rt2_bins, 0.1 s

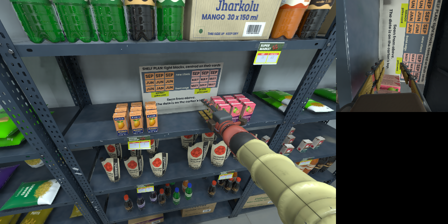R 585 -94 69, 100 3 -9, 8 11 99, 50. Base. Head -10 32. Camera 61 176 397, 83 -15 -53, -17 -98 0

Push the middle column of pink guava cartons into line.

0 133 126 124 135 129 126 158 128 128 128 128 128
